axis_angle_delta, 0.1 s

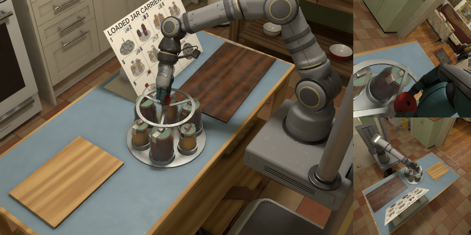R 447 219 973, 0 0 -100, -24 97 0, 16, tips 12 18 104, 13 57 105, 5 36 59. Base. Camera -148 986 1816, 42 -59 -69, -81 -59 0

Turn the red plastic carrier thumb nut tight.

position: 0.0 -0.2 0.1; rotation: 0.01 -0.01 -1.00 38.5; gripper: 0.1; thumb: 0.2 1.6 -0.4; index: 0.2 -1.6 -0.5; middle: 0.0 0.0 -0.2
base: 0.0 0.0 0.0
